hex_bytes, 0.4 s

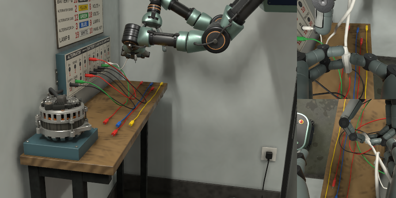R 0 248 1594, -16 90 -41, -98 -18 -3, 126, tips 0 -75 145, 12 73 146, -12 73 147. L -52 294 1576, 3 49 87, 99 12 -10, 5, tips 0 12 128, 12 -10 131, -12 -10 130. Base. Camera 501, 0 30 95, 100 -1 0

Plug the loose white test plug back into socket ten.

7E27E17B87AD7F987C0008008008008008008008008137F67FC7EA83A7CC801884FFF800800800800800800800800800800800800
